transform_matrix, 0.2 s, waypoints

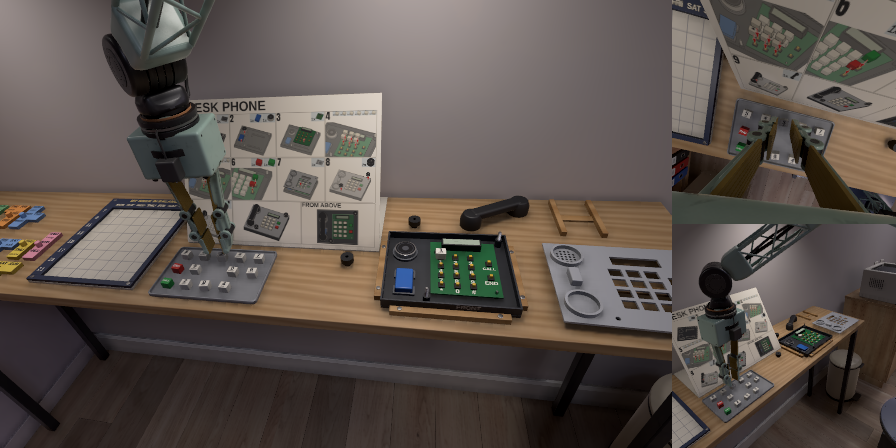R 868 -605 58, 0 0 -100, -99 -11 0, 26. Camera 480 -83 520, 21 -77 -61, -98 -18 -11
matrix: 0.109 -0.994 0.000 0.868 -0.994 -0.109 0.001 -0.605 -0.001 0.000 -1.000 0.058; gripper: 0.026

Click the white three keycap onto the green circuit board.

matrix: 0.104 -0.995 0.000 0.868 -0.995 -0.104 0.001 -0.605 -0.001 0.000 -1.000 0.055
